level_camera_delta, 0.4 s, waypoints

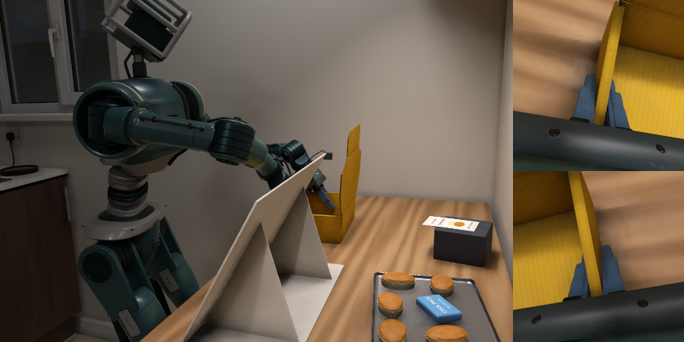R 135 404 1158, 52 83 -20, -35 0 -94, 10. L 220 395 1383, 55 81 -20, -34 0 -94, 10. Base. Camera 431, -1 20 98, 100 4 0

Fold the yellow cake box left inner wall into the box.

R501514500499500498499 L502524500500500501499 B500500500
